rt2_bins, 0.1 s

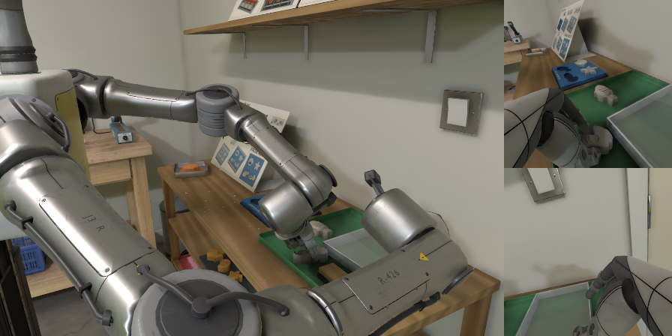R 710 -282 115, 12 73 -67, 99 -17 0, 29, tips 13 20 134, 16 82 136, 7 47 80, -11 44 71. L 594 -134 28, 47 -1 -88, -1 -100 0, 8, tips 16 -33 134, 17 -68 135, 7 -47 69, -11 -46 61. Base. Camera 252 -810 480, 28 91 -31, 95 -30 -4

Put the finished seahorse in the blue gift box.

0 126 139 125 127 128 132 166 128 127 128 128 129 128 128 128 128 128 128 128 128 129 137 128 128 126 255 128 128 128 128 128 128 128 128 128 128 128 128 128 128 128
